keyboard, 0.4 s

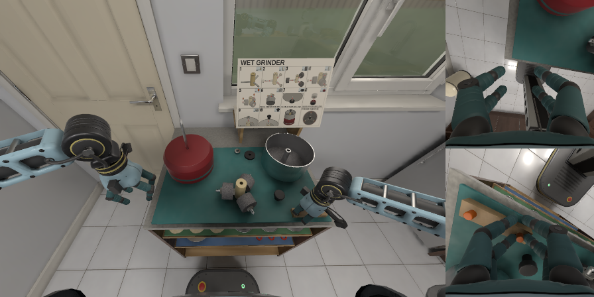R 304 576 200, 1 100 -3, -86 0 -51, 5, tips 19 -11 131, 19 11 130, -19 14 131, -19 -13 131. L -246 407 202, 0 100 0, 98 0 19, 44, tips 19 30 131, 19 -30 131, -19 -31 131, -19 30 131. Base. Camera 1444, 0 73 68, 100 0 0

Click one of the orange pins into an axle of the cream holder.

R> r7 z3 middle 0 -1 0 L> x1
